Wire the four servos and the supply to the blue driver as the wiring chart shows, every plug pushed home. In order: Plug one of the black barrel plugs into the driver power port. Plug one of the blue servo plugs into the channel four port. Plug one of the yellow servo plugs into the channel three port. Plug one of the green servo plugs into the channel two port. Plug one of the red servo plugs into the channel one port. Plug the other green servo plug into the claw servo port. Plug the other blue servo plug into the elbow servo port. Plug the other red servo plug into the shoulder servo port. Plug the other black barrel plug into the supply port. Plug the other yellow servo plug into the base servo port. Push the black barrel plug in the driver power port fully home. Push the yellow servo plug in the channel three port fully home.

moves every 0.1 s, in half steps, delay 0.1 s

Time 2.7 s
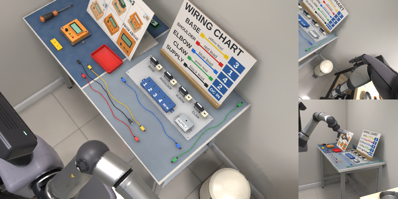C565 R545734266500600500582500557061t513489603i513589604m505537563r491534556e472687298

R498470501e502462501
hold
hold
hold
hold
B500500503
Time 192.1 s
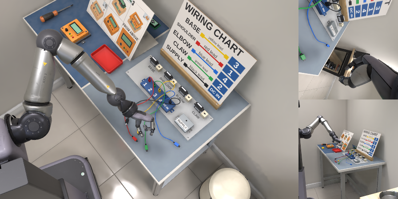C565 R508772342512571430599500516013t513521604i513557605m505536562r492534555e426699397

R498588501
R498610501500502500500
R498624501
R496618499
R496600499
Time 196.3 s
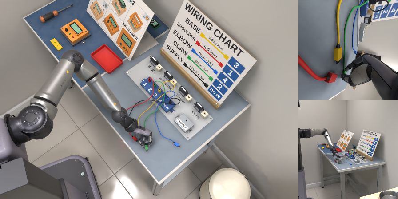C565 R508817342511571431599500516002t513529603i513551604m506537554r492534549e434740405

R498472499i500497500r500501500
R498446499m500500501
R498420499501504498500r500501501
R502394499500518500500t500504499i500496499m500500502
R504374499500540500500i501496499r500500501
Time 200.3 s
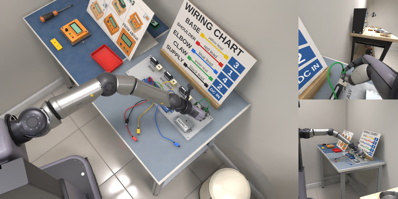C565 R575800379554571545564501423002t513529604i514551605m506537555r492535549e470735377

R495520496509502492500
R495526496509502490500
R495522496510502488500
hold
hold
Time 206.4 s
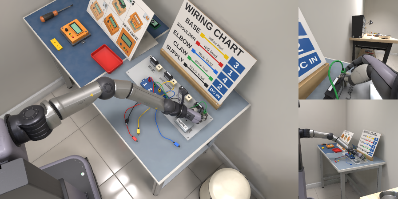C565 R575808379565563543563488423003t514528604i513550605m505537562r492534555e466749380

Rt500512496i502486495m500500497r500500498
R494502498t500507498i501492497r500500498
R496506499m500500497r500500498
R496508499t500508498i501490497r500500498
R496508501499500502500t500510497i502488496m500500497r500500498
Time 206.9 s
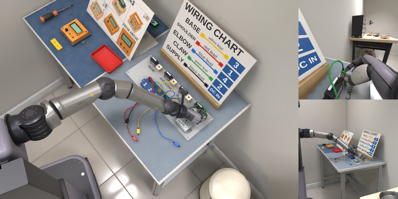C565 R575808379565563543563488423002t515529604i513549605m505537559r492534552e466749380

Rt499512496i502486495r500500498
Rt499514495i503484494m500500498r500501498
Rt499516494i504482493m500500498
Rt499518493i504480491m500500498r500501499
Ri500479490m500500498r500501499
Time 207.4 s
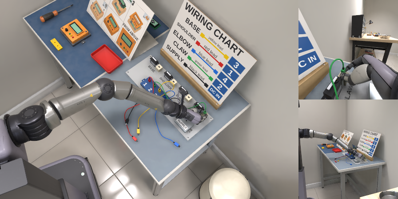C565 R575809379564563543563488423001t516530604i517550606m505537555r492535548e466750380

hold
Rt499516493r500501499
R497502503
R497500503t500512496i502484494
R497498503t500504499i501494498
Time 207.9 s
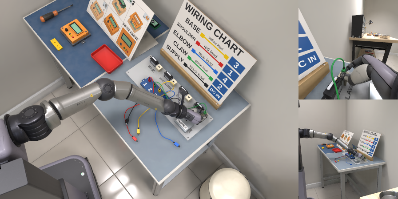C565 R575809378565563543563488423001t516530603i514550605m505537553r492536547e466750380

Rt500499500i500501500
Rt500498500i500502500
Rt500496500i500502500
Rt500495501i500503500
Rt498492501i500504499m500501503r500499504
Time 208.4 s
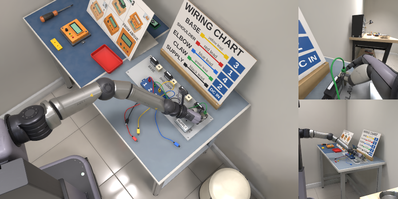C565 R575809379564564543563488423003t516530603i513553606m505537553r492536547e466750380

Rt496490502m500499504r500498505
Rt495488502i499502500m500499507r500498506
Rt494487502r500499505
Rt494486501m500501503
Rt494485501m500500502r500500502
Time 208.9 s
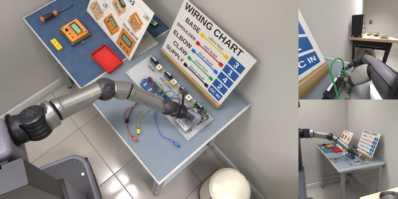C565 R575809378564564543563488423007t516528603i513557605m505536558r492534552e466750380

Rt493485502m500500502
Rt493485502m500500502
Rt492484502
Rt492484501
Rm500500501
R489494507498498499500t491482500i500501500
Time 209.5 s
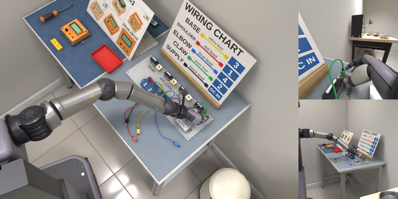C565 R576808378564563543562488423010t515524604i513557606m505537562r492534555e466750380

R482480503
R475468499t492481500e500444515
R469462491498496501500t495482500e500432513
R466462481497494503500t498484500i500499500
R465462469496494507500t504507500
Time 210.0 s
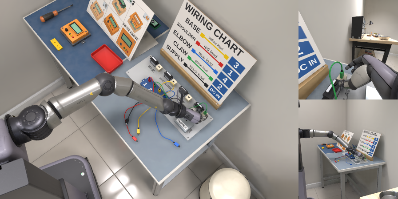C565 R573805378564564543563488423021t507514605i513558606m505536562r492534555e466741382

R463466462492486512500t506513500e500428494
R461470457484476518500t506514500e503428484
R454476451476466524500e506426473
R448482443470460531500e506428466
R442486437466456531500
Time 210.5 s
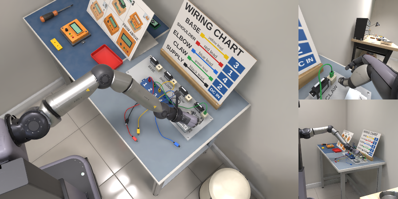C565 R565797370551573544574488434015t512519605i513557606m505536562r492534555e467725380

R437492431460454530500
R435494432458452527500
R435496437455452524500
R440496442456452520500
R447496449454454515500
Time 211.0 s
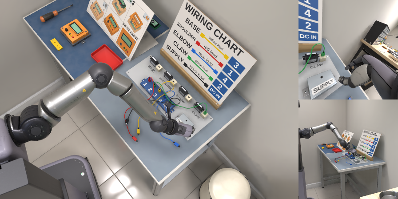C565 R551796355521593532594491466014t513521605i513557606m505536562r492534555e467715375

R454496457452454513500
R465496469452452508500
R475496480453452505500
R483498493452452500500
R491498502452452498500
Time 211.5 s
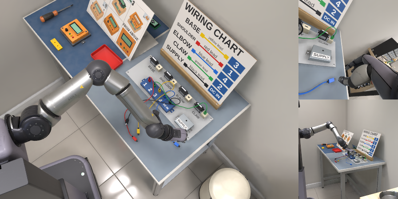C565 R542796345506600501600494504014t513521605i513557606m505536562r492534555e465714378

R494500505454452494500
R494500505455452491500
R494500505455454484500
R493502504455452482500
R493506504456452479500
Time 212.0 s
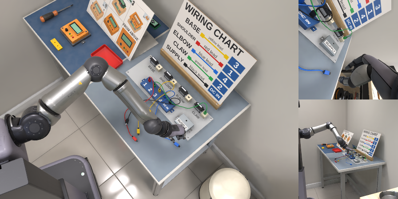C565 R541796345517594471591496541014t513521605i513557606m505536562r492534555e462716383

R493512504459452477500
R493518502462452474500
R494524500466454473500
R494540498473466477500
R494552498484478485500
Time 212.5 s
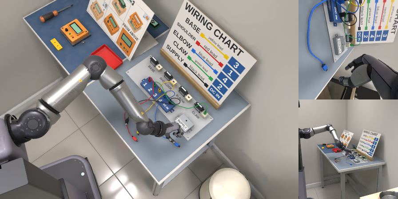C565 R541799345546577456570499571014t513521605i513557606m505536562r492534555e460724388

R496554499
R498546499
R498528501
hold
hold
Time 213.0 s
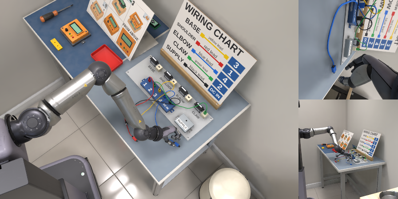C565 R541809345555571456563500578014t513521605i513557606m505536562r492534555e463729385

hold
hold
hold
R500500500
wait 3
R498512501497498497500
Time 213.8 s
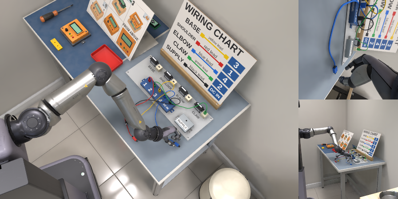C565 R541809345555571456563500578014t513521605i513557606m505536562r492534555e463730385

R498526501494498492500
R498536501491496489500
R498536501491498489500
R496528501
R496518499
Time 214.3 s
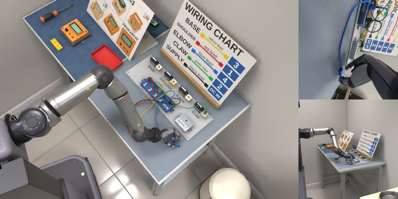C565 R541815345560565453562500579014t513521605i513557606m505536562r492534555e465732384

R498508499
R498502499500498500500
hold
hold
hold
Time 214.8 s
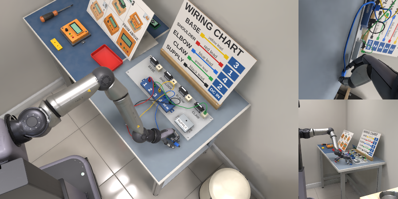C565 R541817345560564453561500579014t512521605i513557606m505536562r492534555e466734382

Rt500503499i500496499
Rt501508498i501491498m500500498r500500499
Rm500500497r500500497
Rt501506499
Ri500497499m500500497
Rt500503499i500497499m500500497r500500498
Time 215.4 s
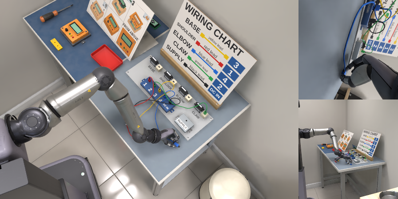C565 R541817345561565453561500579004t513527603i513550604m505536560r492534553e466734382

Rt500504499i500496499r500500498
Rm500500497r500500498
Rr500500498
Rm500500497r500501498
hold
Rm500501498r500501499
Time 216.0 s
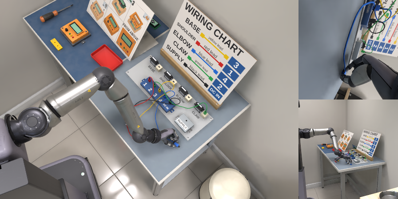C565 R541817345561565453561500579003t513527603i513550604m505537556r492534550e466734382

R498494501r500501499
R498480501t500503500m500501500
R498460501i500498500m500500501
R498434501500506500500t500502500r500500501
R499414502500512500500t500503500m500500501e464460535
